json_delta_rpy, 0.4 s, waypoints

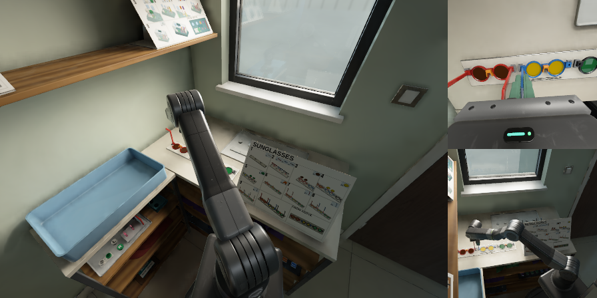R 657 377 92, 0 0 -100, -33 -94 0, 4. Base. Head 12 42. Camera -89 19 781, 72 16 -67, 21 -98 0

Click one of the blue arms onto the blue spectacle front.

{"arm": {"position": {"x": 0.6, "y": -0.1, "z": -0.5}, "rotation": {"roll": -0.1, "pitch": 0.1, "yaw": 0.0}, "grip": 0.18}, "base": {"forward": 0.0, "left": 0.2, "turn_left": 0.0}}
